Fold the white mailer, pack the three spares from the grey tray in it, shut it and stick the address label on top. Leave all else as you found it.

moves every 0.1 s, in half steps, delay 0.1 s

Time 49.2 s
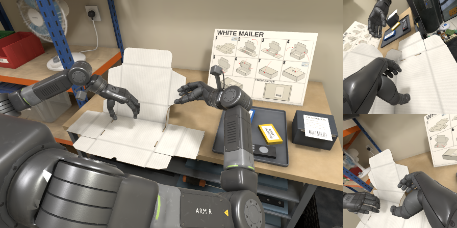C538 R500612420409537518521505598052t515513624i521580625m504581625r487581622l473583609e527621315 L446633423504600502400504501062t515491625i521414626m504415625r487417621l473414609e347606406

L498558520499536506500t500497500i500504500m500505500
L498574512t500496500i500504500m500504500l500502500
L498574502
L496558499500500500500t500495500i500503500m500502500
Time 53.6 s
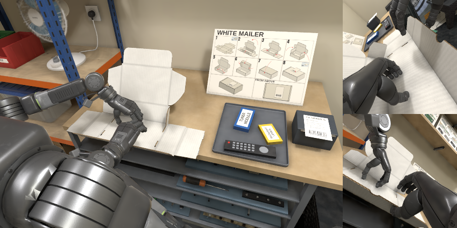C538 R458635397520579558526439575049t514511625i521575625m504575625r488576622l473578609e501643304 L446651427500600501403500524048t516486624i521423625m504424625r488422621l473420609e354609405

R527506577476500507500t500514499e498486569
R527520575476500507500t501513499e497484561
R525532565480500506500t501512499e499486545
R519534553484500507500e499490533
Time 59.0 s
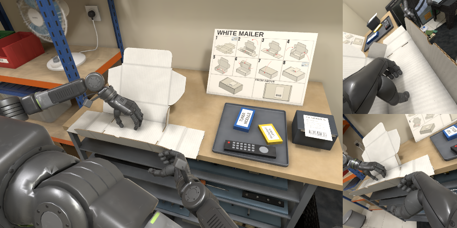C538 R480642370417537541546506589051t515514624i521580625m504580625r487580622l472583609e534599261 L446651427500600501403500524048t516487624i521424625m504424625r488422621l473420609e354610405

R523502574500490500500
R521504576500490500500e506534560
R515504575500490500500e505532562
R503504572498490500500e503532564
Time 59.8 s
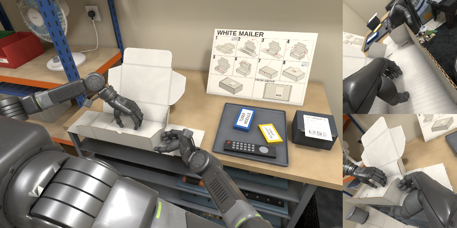C538 R480642395413537532536506593050t515514624i521579625m504580625r487580622l472583609e535611284 L446651427500600501403500524048t516487624i521424625m504424625r488422621l473420609e354610405

R459504512500506500500t500503500i500497500m500496500r500496500l500496500
R471504510t500504500i500498500m500499500
R484504507t500509500i500496500m500499500r500495500l500495500
R486504507500502500500t501514498i500494499m500498499
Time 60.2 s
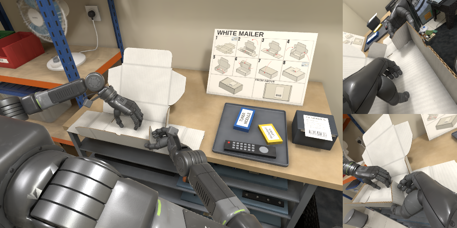C538 R472643398414537535539506592046t515516624i521577625m504577625r488577622l472579609e532617287 L446651427500600501403500524048t516487624i521424625m504424625r488422621l473420609e354610405

R486504507500500500500i500494499
R486504507500496500500t502512497i500492499m500495499r500497500l500497500
R491504506500492500500t501509499i500493500r500496500l500496500
R494504507500490500500i500493499m500496500r500496500l500496500
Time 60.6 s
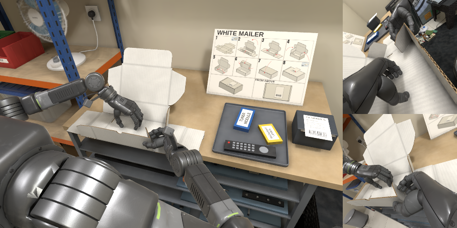C538 R470643398414537534539506592032t515526623i521572624m504575624r488573622l472575609e531619287 L446651427500600501403500524048t516487624i521424625m504424625r488422621l473420609e354610405

R498504508500490500500t501507499i500494499m500497500r500496500l500496500
Rt501508498i500494499m500496500r500496500l500496500
hold
Rt501508499m500497500r500497500l500497500
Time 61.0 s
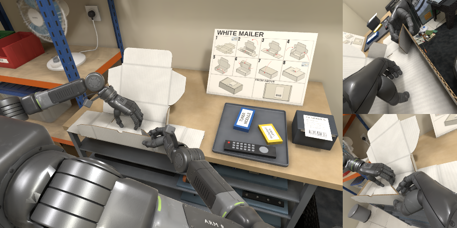C538 R469643398412537529533505594023t515530623i521566624m504570624r488568622l472570609e534615291 L446651427500600501403500524048t516487624i521424625m504424625r488422621l473420609e354610405

Ri500497500m500498500
Rt501508499i500496500m500498500r500498500l500497500
Ri500495499m500497500r500497500
Rt500508498i500494499m500497500r500497500l500497500
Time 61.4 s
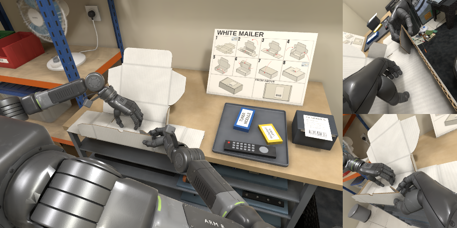C538 R469643398412537529533505594017t515533623i521564625m504567624r488565622l472567609e534615291 L446651427500600501403500524048t516487624i521424625m504424625r488422621l473420609e354610405

Rt500506498i500495499
R499504504498504500500t500502499i500499500m500501500r500501500l501500500
R502504502498508500500t501500500i500502500l500501500
R503504503500510500500t500499500i500503500m500502500r500502500l500502500
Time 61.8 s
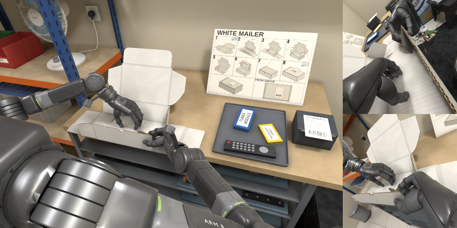C538 R469642398412537530534506594014t515533623i521561624m504564624r488562622l472564609e534615291 L446651427500600501403500524048t516487624i521424625m504424625r488422621l473420609e354610405

R505504503500510500500t500501500i500501500
R510504502t500501500i500501500m500501500r500501500l500502500
R514504503t500501500i500501500m500502500r500502500l500502500
R516504503t500493500i500508500m500508500r500509500l500509500
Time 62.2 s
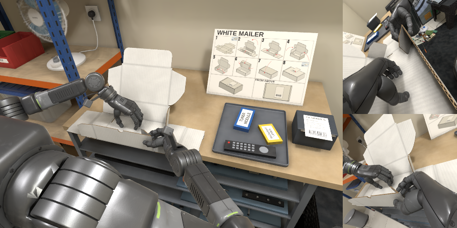C538 R470642398414537535539506592020t515530624i521565625m504566624r488564622l472566609e531619287 L446651427500600501403500524047t516487624i521424625m504424625r488422621l473420609e354610405

R516504503t500497500i500504501m500502501r500504500l500504500
R516504499500498500500t500492500i500508501m500506501r500507500l500508500e525462505
R521502496500496500500t501487500i500513500m500510501r500510500l500510500e536444512
R528502496500494500500t501485499m500509500r500510500e538436512
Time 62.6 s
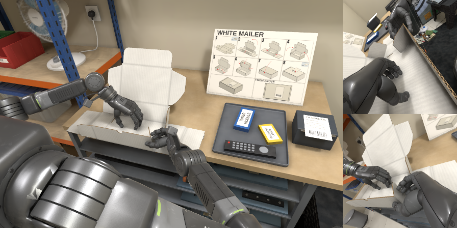C538 R473642398414537535539506592033t515523624i521572626m504571625r488571622l472573609e534615287 L446651427500600501403500524047t516487624i521424625m504424625r488422621l473420609e354610405

R533502497498494500500t500490500i500505500e526454503
R533502497t500499500i500499500e508482490
R529502496500494500500t500503501e496502481
R533502491500494500500
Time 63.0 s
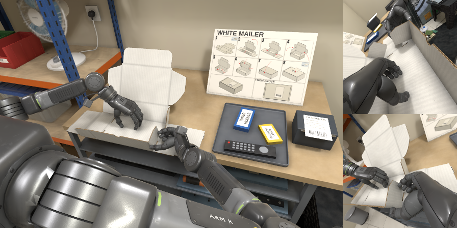C538 R479642396413537532536506593056t515510624i521581625m504580625r488581622l472582609e539606288 L446651427500600501403500524047t516487624i521424625m504425625r488422621l473420609e354610405

R557498473
R576496451500500502500
R567498436502508502500
R543500433505516505500
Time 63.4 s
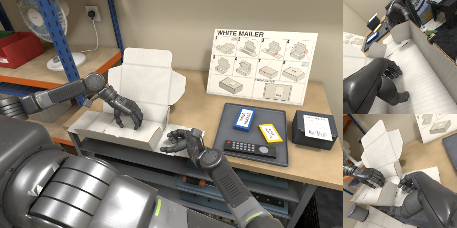C538 R489641390412537530534506594052t515513625i521580625m504580625r488581622l472582609e537606279 L446651427500600501403500524047t516487624i521424625m504425625r488422621l473420609e354609405

R525502432507522506500
R519502430509526508500
R517502430509528508500e421528391
R516520444508530510500e399554405
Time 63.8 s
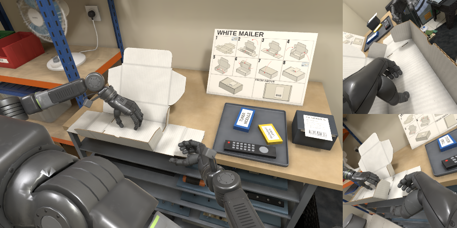C538 R497640376416533543547503588052t515513625i521580625m504580625r488581622l472582609e530605260 L446651427500600501403500524047t516487624i521424625m504425625r488422621l473420609e354609405

R516546464510534510500e382580432
R511576496512536511500e369606472
R506598520514534513500e359620509
R504594550510524510500e398606546
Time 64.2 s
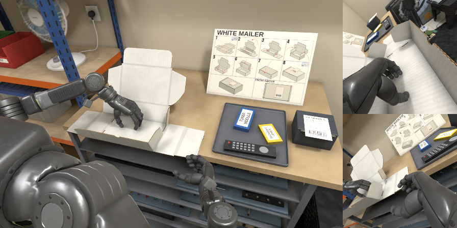C538 R501647369426524563565501576052t515513625i521580625m504580625r488581622l472582609e508619246 L446651427500600501403500524047t516486624i521424625m504425625r488422621l473420609e354610405

R505574571e459574567
R509544563e501538555
R505520534e509512526 Li500501500m500499500
Re504498501
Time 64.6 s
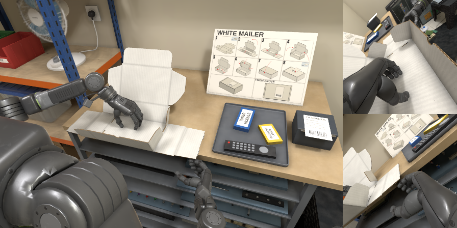C538 R502661380432517572573500569052t515513625i521580625m504580625r488581622l472582609e496636257 L446651427500600501403500524047t516486624i521424625m504425625r488422621l473420609e354610405

hold
Lt500492500i500502501
hold
hold
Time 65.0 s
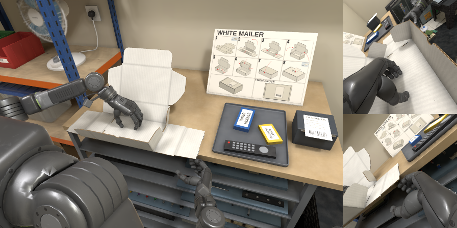C538 R502662380432517572573500569052t515513625i521580625m504580625r488581622l472582609e496636258 L446651427500600501403500524048t516486624i521423625m504424625r488422621l473420609e354610405

L494522499t500493500i500501500r500499500
L494498499t499496500i500499500m500499500l500499500
L496462499t500502500i501495500m500495500r500496500l500496500
L498420500t500502500i501498500m500498500r500499500l500499500
